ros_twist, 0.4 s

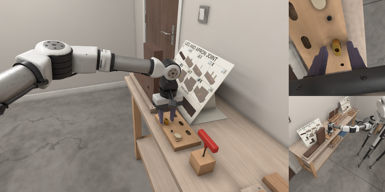R 859 67 46, 1 0 -100, -90 43 -1, 38. Base. Camera 410 -303 507, 57 64 -52, 74 -67 -2

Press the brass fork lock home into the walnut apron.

twist: {linear: {x: 0.000, y: 0.000, z: 0.000}, angular: {x: 0.00, y: 0.00, z: 0.00}}
gripper: {position: 0.000}
cmd_vel: {linear: {x: 0.000, y: 0.000}, angular: {z: 0.000}}
